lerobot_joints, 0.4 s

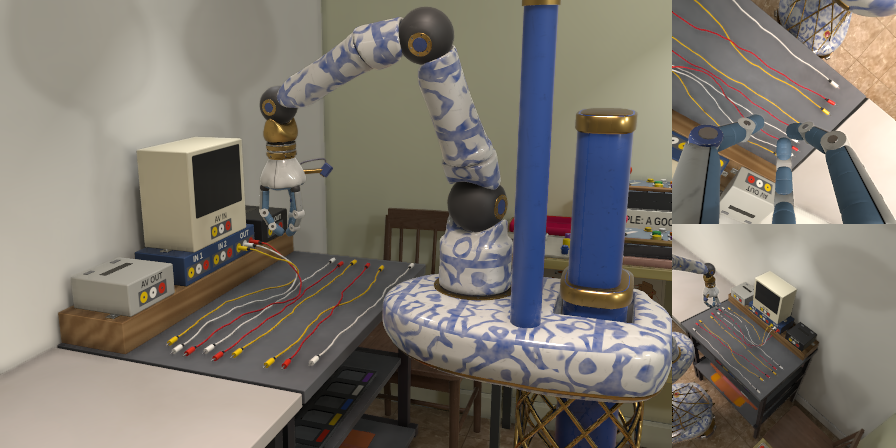R joints -70 20 -68 112 18 61 -100, 436 73 241, 0 -5 -100, -9 100 -5, 23, tips 0 -34 147, 10 6 146, -10 6 147. Torso joints 544. Base. Camera -211 1329 608, 38 -89 -25, -92 -39 -2
{"j1.pos": -70.0, "j2.pos": 19.9, "j3.pos": -67.9, "j4.pos": 112.3, "j5.pos": 17.9, "j6.pos": 61.2, "j7.pos": -100.4, "grip.pos": 16, "thumb_x.pos": 0.0, "thumb_y.pos": -34.1, "thumb_z.pos": 146.8, "index_x.pos": 10.3, "index_y.pos": 5.8, "index_z.pos": 146.2, "middle_x.pos": -10.3, "middle_y.pos": 5.9, "middle_z.pos": 147.0, "t1.pos": 544.5, "forward.pos": 0.0, "left.pos": 0.0, "turn_left.pos": 0.0}

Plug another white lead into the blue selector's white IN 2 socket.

{"j1.pos": -63.3, "j2.pos": 28.7, "j3.pos": -60.8, "j4.pos": 106.6, "j5.pos": 23.9, "j6.pos": 60.7, "j7.pos": -101.4, "grip.pos": 16, "thumb_x.pos": 0.0, "thumb_y.pos": -34.0, "thumb_z.pos": 146.2, "index_x.pos": 10.2, "index_y.pos": 5.9, "index_z.pos": 146.2, "middle_x.pos": -10.2, "middle_y.pos": 5.9, "middle_z.pos": 147.0, "t1.pos": 544.4, "forward.pos": 0.0, "left.pos": -0.1, "turn_left.pos": 0.0}
